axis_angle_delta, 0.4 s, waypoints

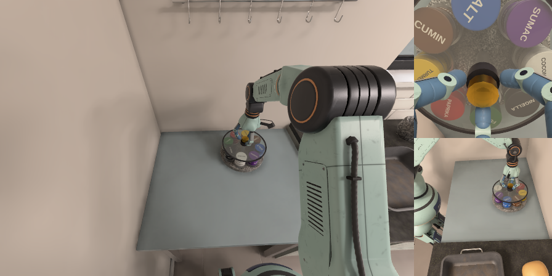R 559 4 125, 0 0 -100, -61 79 0, 40, tips 0 -28 146, 24 14 147, -24 14 147. Base. Camera 50 207 692, 68 -2 -74, -3 -100 0

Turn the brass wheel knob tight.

rotation: 0.00 0.00 1.00 38.1; gripper: 4.0; thumb: 0.0 0.0 0.0; index: 0.0 0.1 -0.1; middle: 0.0 0.0 0.0
